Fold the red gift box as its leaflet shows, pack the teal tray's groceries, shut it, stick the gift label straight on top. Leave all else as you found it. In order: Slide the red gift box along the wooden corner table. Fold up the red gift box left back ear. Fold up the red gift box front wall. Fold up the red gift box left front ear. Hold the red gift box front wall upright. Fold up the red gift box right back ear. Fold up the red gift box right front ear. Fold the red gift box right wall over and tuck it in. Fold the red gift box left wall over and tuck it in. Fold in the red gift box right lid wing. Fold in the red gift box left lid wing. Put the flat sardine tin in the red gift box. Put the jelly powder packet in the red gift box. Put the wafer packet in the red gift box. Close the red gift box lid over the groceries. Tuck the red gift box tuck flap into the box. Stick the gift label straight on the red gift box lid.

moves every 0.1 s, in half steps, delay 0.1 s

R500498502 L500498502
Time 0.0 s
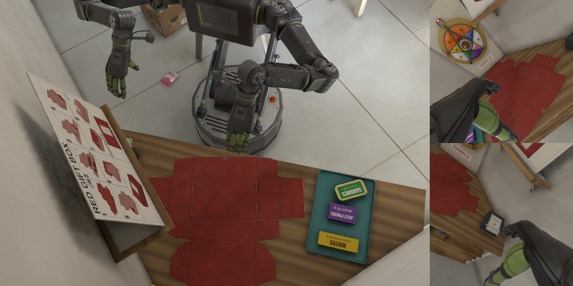C565 R394806446500600501463501407096t515488623i521606624m504606625r487607622l472604602e354788520 L486804393500600500537500593096t515512623i521394624m504394625r487393622l472396602e556797438

B502504502
B507514507
B514528513
B520541518
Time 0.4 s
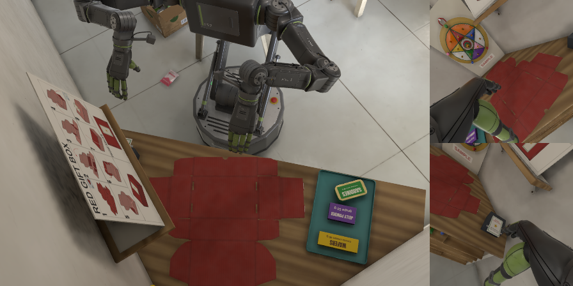C565 R398806441501600500465501406096t515488623i521606624m504606625r487607622l472604602e358788512 L491803390501600500535500594096t515512623i521394624m504394625r487393622l472396602e563797434

B524549522
B525552524
B524549523
B521542520
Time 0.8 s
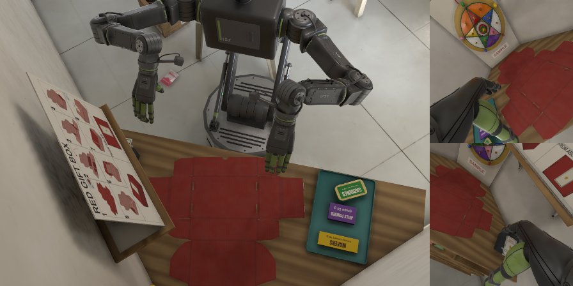C565 R425807416500600501472501404096t515488623i521606624m504606625r487607622l472604602e377788487 L521805371500600501529499596096t515512623i521394624m504394625r487393622l472396602e586797423

B516532515
B509519509
hold
hold
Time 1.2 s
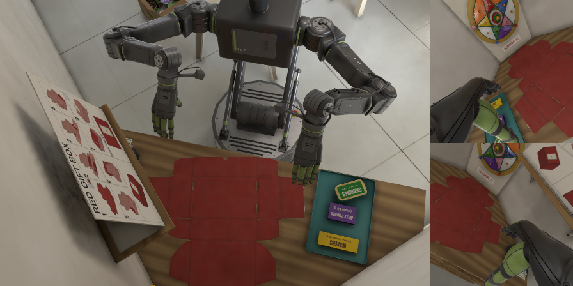C565 R435806407500600501475501403096t515488623i521606624m504606625r487607622l472604602e386788476 L533805365500600501526500597096t515512623i521394624m504394625r487393622l472396602e597796418

hold
hold
hold
hold
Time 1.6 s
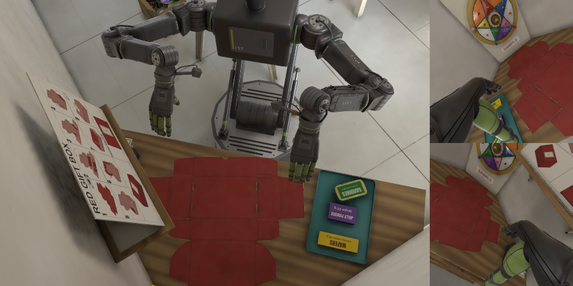C565 R434806408500600501474501403096t515488623i521606624m504606625r487607622l472604602e386788476 L532804366500600500526500597096t515512623i521394624m504394625r487393622l472396602e596797419

hold
hold
hold
L500496504
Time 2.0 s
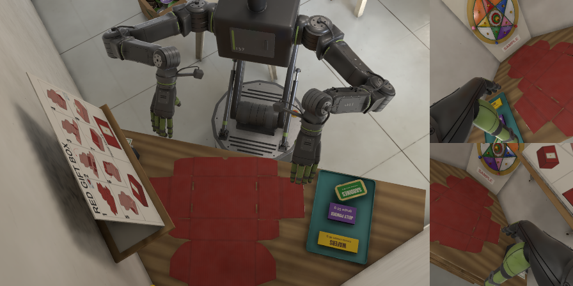C565 R434806408500600501474501403096t515488623i521606624m504606625r487607622l472604602e386788476 L532804366500600500526500597096t515512623i521394624m504394625r487393622l472396602e597797419

L500498502
L500500500
R500500502e498496500 Le502496500
R500500502e496490502 Le506492503
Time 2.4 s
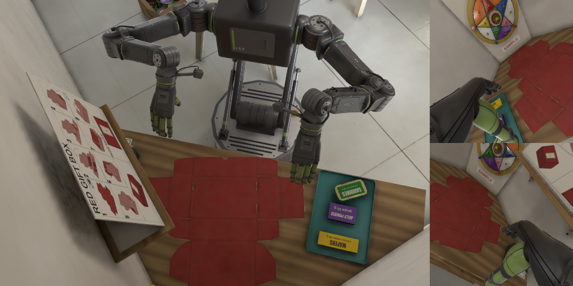C565 R434807408500600501474501403096t515488623i521606624m504606625r487607622l472604602e386788476 L532804366500600500526500597096t515512623i521394624m504394625r487393622l472396602e597796419

Re496486504 Le508488503
R500502502e496486504 L500502504e510488503
Re494484503 Le510484505
Re494480503 Le510482505
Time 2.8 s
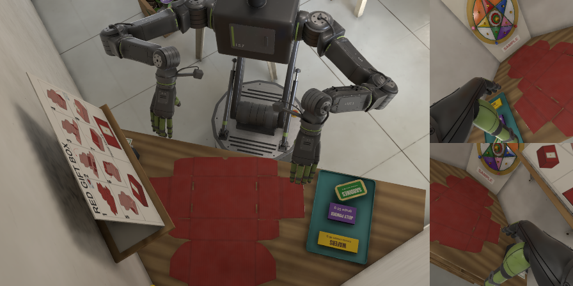C565 R434807408500600501474501403096t515488623i521606624m504606625r487607622l472604602e384784477 L532805366500600500526500597096t515512623i521394624m504394625r487393622l472396602e599793419

Re494480503 Le510480505
Re495478506 Le510478505
Re496482504 Le508482505
R500496502e496480504 Le508480505
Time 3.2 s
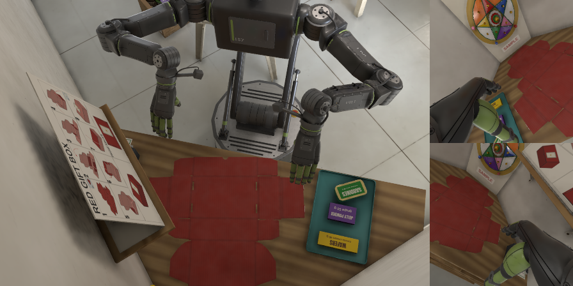C565 R434807408500600501474501403096t515488623i521606624m504606625r487607622l472604602e383780478 L532805366500600501526499597096t515512623i521394624m504394625r487393622l472396602e601789421

Re496476504 L500494502e508476505
Re496478504 Le508478505
Re496480504 Le508480505
Re498482502 L502498502e508482505
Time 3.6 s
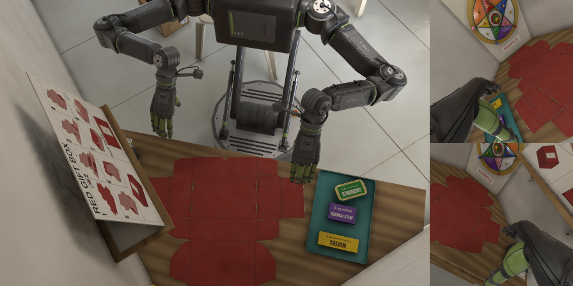C565 R434806408500600501475501403096t515488623i521606624m504606625r487607622l472604602e382775479 L532804366500600500526500597096t515512623i521394624m504394625r487393622l472396602e603784422

Re498488502 Le504486502
R500496502e500490500 Le502490502
L500496504
hold
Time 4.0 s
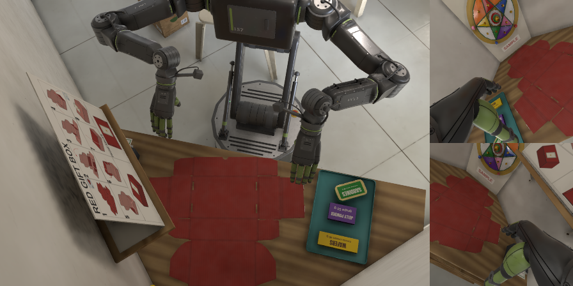C565 R434806408500600501475501403096t515488623i521606624m504606625r487607622l472604602e382773480 L532804366500600500526500597096t515512623i521394624m504394625r487393622l472396602e604781423

hold
hold
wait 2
L500498502
Lt514491502i501494498m500497500
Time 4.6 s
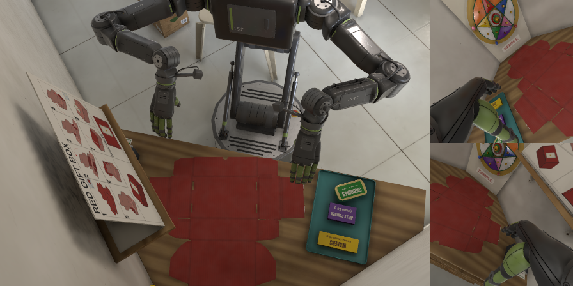C565 R434807408500600501475501403096t515488623i521606624m504606625r487607622l472604602e382773480 L532804366500600500526500597096t515512623i521394624m504394625r487393622l472396602e604782423

Lt545464498i502482491m500486497r499494498l499499499
Lt560434481i504473484m500477494r498484493l497496498
Lt542414461i505469477m500465485r496469483l493489492
Lt502417453i503480483m500471483r496475485l489481483
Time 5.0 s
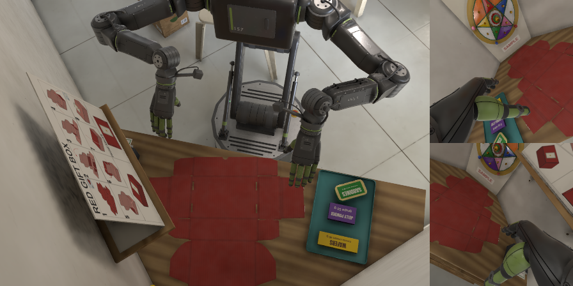C565 R434807408500600501475501403096t515488623i521606624m504606625r487607622l472604602e382773480 L532804366500600500526500597068t577452608i525368609m504369619r485376615l469393601e604782423

Lt481445467i502490490m500479484r497480484l492487488
Lt482474484m501491492
Lt490495500i497507506m500502502l498498497
Lt495511509i491536524m499538521r500517512l499504503
